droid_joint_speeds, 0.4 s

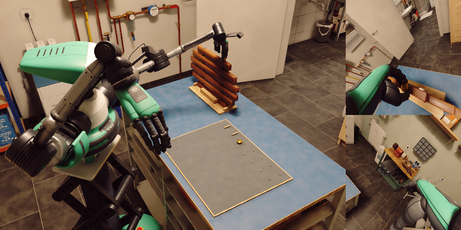R joints 151 50 -96 80 -92 113 -130, 431 -321 594, 0 0 -100, 88 -48 0, 96, tips 15 -12 123, 21 106 124, 4 106 125, -13 107 122, -28 104 102. L joints 82 70 -46 60 31 -102 65, 446 704 319, 2 1 -100, 6 -100 -1, 21, tips 14 -29 124, 24 -64 125, 7 -65 125, -9 -40 66, -21 -39 60. Torso joints 310. Base. Camera 691 -889 1096, -27 77 -58, 95 30 -5

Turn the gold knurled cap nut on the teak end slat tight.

[0.00, -0.01, 0.00, 0.00, 0.00, 0.00, 0.00, 0.00, 0.000, 0.000, 0.000, 0.000, 0.000, 0.000, 0.000, 0.000, 0.000, 0.000, 0.000, 0.000, 0.000, 0.000, 0.000, -0.36, 0.43, 0.18, 0.40, 0.68, 0.56, -0.83, 0.96, 0.002, -0.006, -0.002, -0.001, 0.004, -0.001, -0.001, 0.003, -0.003, 0.000, 0.000, -0.008, -0.001, 0.000, -0.008, 0.000, 0.000, 0.000, 0.000]
